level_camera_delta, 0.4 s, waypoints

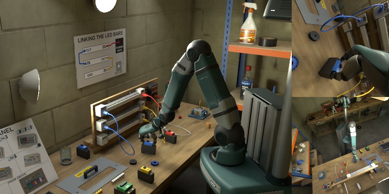R 17 759 1437, 13 93 35, -94 0 35, 25, tips 13 18 125, 15 73 125, 6 43 67. Base. Camera 822, 0 33 94, 100 0 0

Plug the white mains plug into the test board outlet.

R499502498500500500486t503505499i501496499m500501499 B500500500
